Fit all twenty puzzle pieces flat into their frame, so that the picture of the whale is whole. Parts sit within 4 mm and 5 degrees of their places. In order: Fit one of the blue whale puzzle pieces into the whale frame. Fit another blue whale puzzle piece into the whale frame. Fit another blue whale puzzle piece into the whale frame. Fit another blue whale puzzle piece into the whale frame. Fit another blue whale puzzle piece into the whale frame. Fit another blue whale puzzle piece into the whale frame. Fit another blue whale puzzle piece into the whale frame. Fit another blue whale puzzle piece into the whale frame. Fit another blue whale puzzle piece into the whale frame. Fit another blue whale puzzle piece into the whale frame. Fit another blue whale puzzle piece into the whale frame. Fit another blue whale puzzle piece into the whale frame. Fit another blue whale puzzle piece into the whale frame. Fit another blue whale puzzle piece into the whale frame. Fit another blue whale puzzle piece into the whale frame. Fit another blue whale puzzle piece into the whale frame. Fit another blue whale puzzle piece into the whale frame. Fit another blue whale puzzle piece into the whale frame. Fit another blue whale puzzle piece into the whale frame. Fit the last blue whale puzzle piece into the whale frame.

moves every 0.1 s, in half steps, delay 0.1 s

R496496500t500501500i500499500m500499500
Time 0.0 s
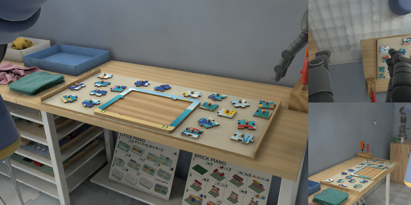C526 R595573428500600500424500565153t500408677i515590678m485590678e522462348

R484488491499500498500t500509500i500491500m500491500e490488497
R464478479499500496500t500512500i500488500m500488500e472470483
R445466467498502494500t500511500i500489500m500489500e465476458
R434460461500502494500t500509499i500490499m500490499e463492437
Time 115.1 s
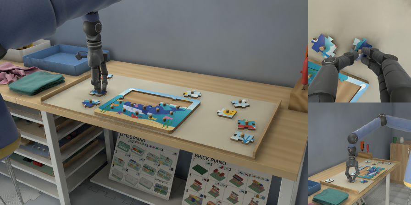C526 R437633574500600500510500599005t500487677i515514678m485514678e504507500

Rt500499500m500496500
Rm500496501
Rm500496500
Rt500502499i500498499m500500499
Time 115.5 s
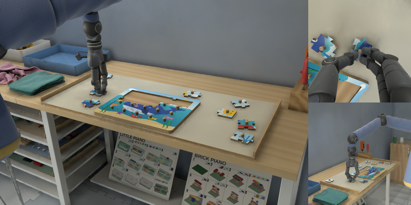C526 R437633574500600500510500599004t500486677i515516678m485510678e504507500

Rt500504499i500496499m500499499
Rm500500499
hold
Rt500503499
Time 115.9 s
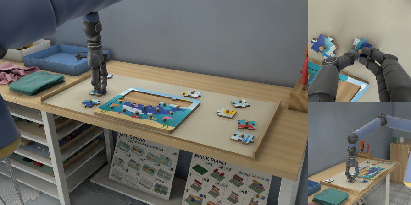C526 R437633574500600500510500599002t500488676i515515678m485508677e504507500

Ri500496499
hold
hold
R497474499
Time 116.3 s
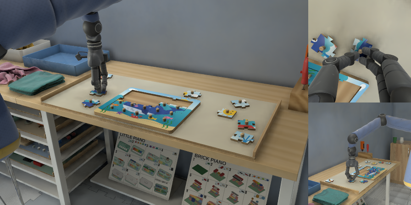C526 R437633574500600500510500599001t500488676i515515678m485508677e504507500

R499450498500498500500e503470490
R512450491500478500500e508458482
R527462481500454500500
R538478475500436500500
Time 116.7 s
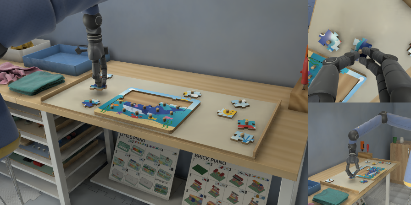C526 R439625572500600500499500600001t500488676i515515678m485508677e505501497

R543486473500428500500e523470466
R544494470498426501500e522470466
R543494471498426501500e520472467
R543496471500426500500e520474467
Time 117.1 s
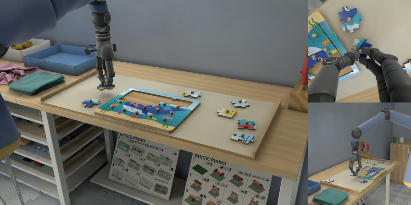C526 R447623567500600500454500589001t500488676i515515678m485508677e510494490

R545496472499426498500e520474467
R545498472500426500500e518476468
R543498471500426500500
R543498471500424500500
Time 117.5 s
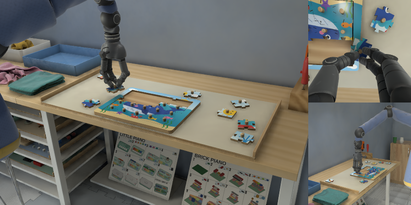C526 R459623560500600500411500545001t500488676i515515678m485508677e514487482

R544496470499424498500e515476467
R543496471499426498500e513474467
R543498471500426500500e511476468
R544498470500426500500e511476468
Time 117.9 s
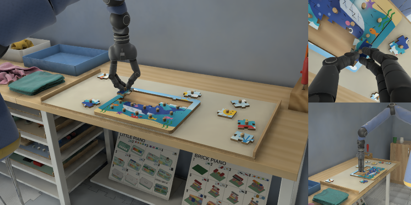C526 R467623554500600500400500497001t500488676i515515678m485508677e517482475

R544498470500426500500e511478468
R543496471499424498500e526504462
R543498471499424498500e533520462
R545500472500426500500e538528458
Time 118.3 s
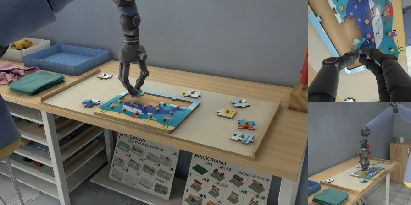C526 R478623547500600500422500438001t500488676i515515678m485508677e521478467

R543502473500428500500e534524459
R539506473500432500500e525516465
R534506477499440498500e529528468
R522508485499458498500e524532478
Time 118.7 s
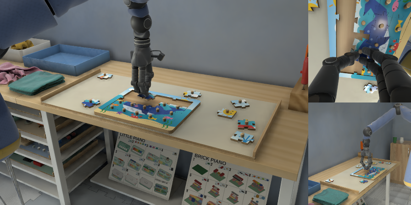C526 R487624542500600500458500409001t500488676i515515678m485508677e527481457

R514512491499474498500
R505506496500486500500
hold
hold
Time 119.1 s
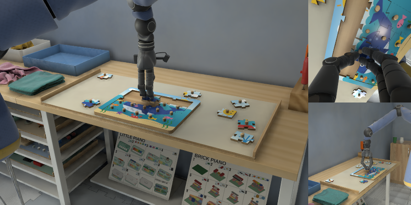C526 R491626539500600500481500402001t500488676i515515678m485508677e531485454

R497498499
hold
R498502501
R498506501499502498500
R498508501
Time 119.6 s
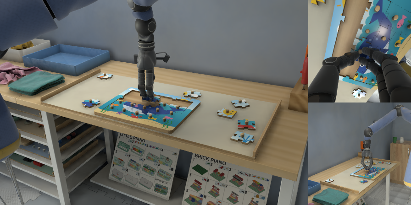C526 R491626539500600500481500402001t500488676i515515678m485508677e531486454

R498508501500502500500
R500508500
R500508500
R498506501
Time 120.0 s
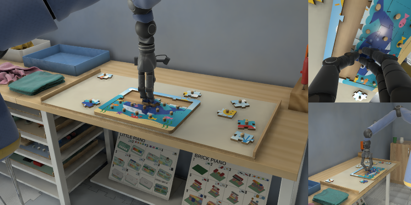C526 R491629539500600500479500402001t500488676i515515678m485508677e531487455

R496504500
R496504500
R497506499
R497508499
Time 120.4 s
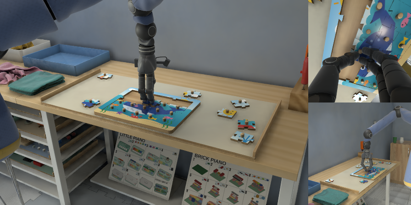C526 R491630540500600500479500402001t500488676i515515678m485508677e531488456

R497506499
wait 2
Rt500498500i500500501m500502500
Ri500500501
Ri500501500
R498500501t500498499i500500499m500502500
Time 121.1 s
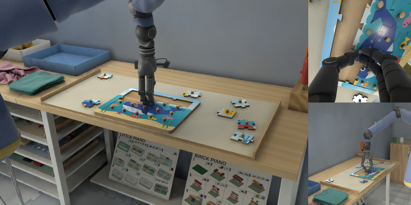C526 R491632539500600500479500402002t500487676i515515678m485509677e531489456

Ri500501499m500502500
Rt500498500m500503501
Rt500497500i500500501
Ri500498500m500503500
Rt500496500
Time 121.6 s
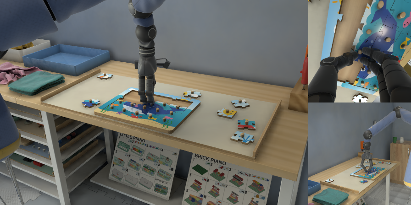C526 R491632539500600500479500402007t500484675i515515678m485512678e531490456

Rt500498501i500499500m500502500
Rt500499501m500503501
Rt500500501
R497494499
R497476499m500499500
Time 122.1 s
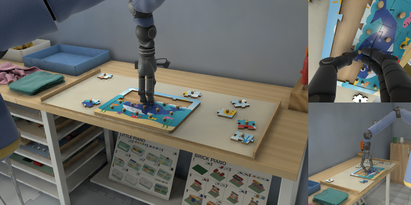C526 R491632539500600500479500402010t500482676i515514678m485515678e531490456

R492456501500504500500t500499499i500501499m500499499
R462456506500522500500t500498500i500505500m500503500
R426470513500542500500e483494530
R400484518500558500500t500498501e475506552
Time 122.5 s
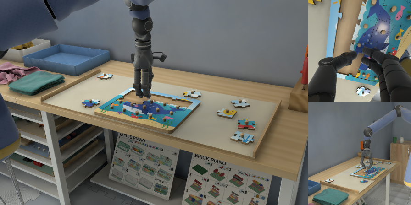C526 R486625540500600500468500405013t500481676i515516677m485516678e531486455

R388492521500566500500m500502500e472516562
R383498518500570500500e470524567
R380498517500572500500t500499500i500501500m500501500e465528571
R379498520500574500500e458528576
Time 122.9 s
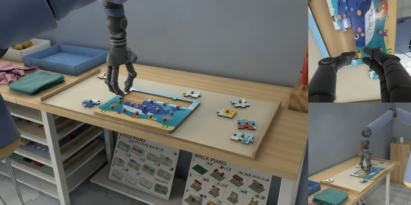C526 R465624544500600500432500427017t500480677i515519678m485519678e524488468

R379500520498572501500e456530576
R387506519501566502500e456532570
R405512514500558500500e462532559
R435518509500540500500e475530541
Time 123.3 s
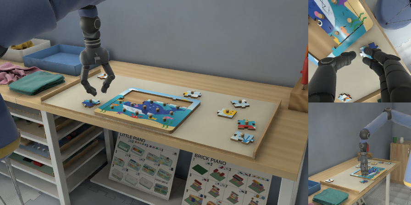C526 R438625549501600500403501477018t500479677i515520678m485519678e514493485

R463522505501522502500
R484516502501510502500
hold
hold
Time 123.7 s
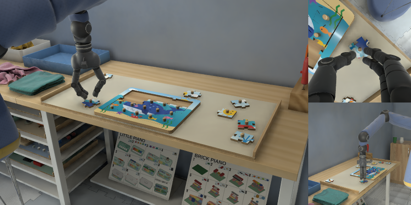C526 R431629550500600500400500492018t500479677i515520678m485519678e510499492

hold
R497506499t500505500i500495500m500495500
R499514498
R499518498t500505500
R497518499t500505500i500495500m500495500
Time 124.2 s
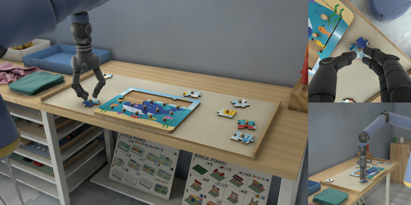C526 R431630550500600500400500492012t500482677i515517678m485516678e510500492

R497512499t500505500i500495500m500495500
R498506501t500505500m500495500
Rt500499500i500500499m500495500
Rt500501499i500498499m500499500
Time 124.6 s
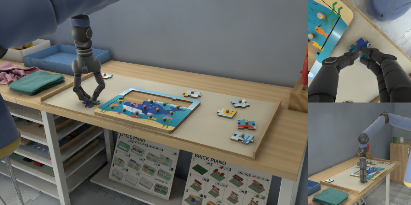C526 R431633550500600500400500492004t500487677i515514679m485511678e510502493

Rt500504498i500495498m500499499
hold
Rm500499499
Ri500496499
R497496499
R497476499
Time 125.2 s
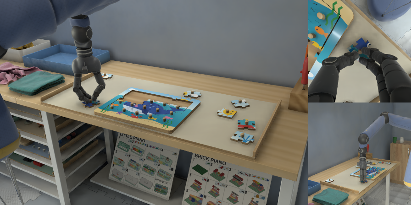C526 R431633550500600500400500492002t500487676i515514678m485509677e510502493

R504452500500498500500
R534446500500494500500e516462468
R567458496500488500500e532464449
R597474496500484500500
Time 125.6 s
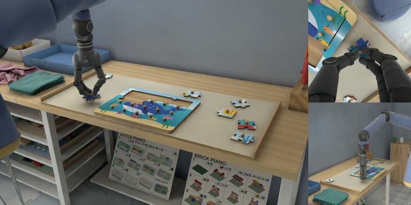C526 R434626550500600500400500490001t500488676i515514678m485509677e512497489

R614488496500482500500
R621496497499482498500
R619498498499480498500e541494438
R606502497499482498500e535494444
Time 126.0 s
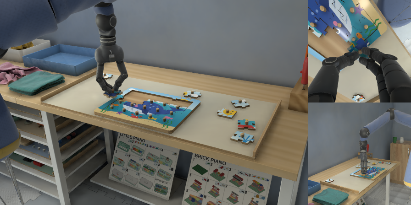C526 R455623549500600500402500479001t500488676i515514678m485509677e522493474

R591506498499484498500e528502455
R565512497499490498500e519508471
R538514499499494498500
R515508501
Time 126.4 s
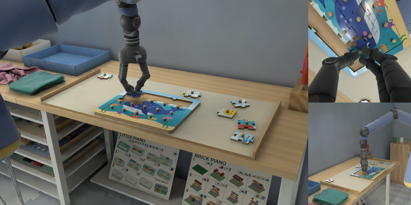C526 R478625548499600500406499466001t500488676i515514678m485508677e528493464

hold
R496498500502500499500
hold
hold
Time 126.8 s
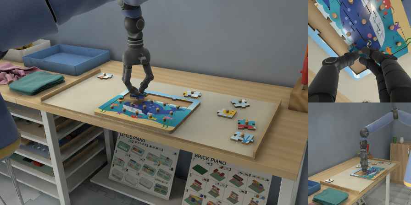C526 R481626548500600500406500465001t500488676i515514678m485508677e529493463

R497502499500502500500i500495498
R497506499500504500500
R497510499
R497510499500504500500
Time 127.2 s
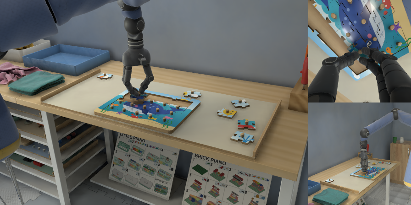C526 R481627548500600500406500466001t500488676i515514678m485508677e529494463

R496508500
R496506500
R497506499
R497506499
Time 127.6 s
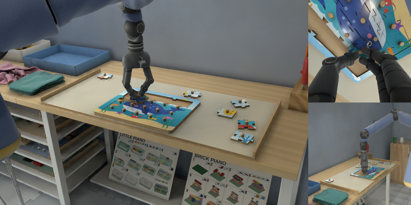C526 R480629548500600500405500468001t500488676i515514678m485508677e529496464

R497504499
R498506501
R498506501
R497506499
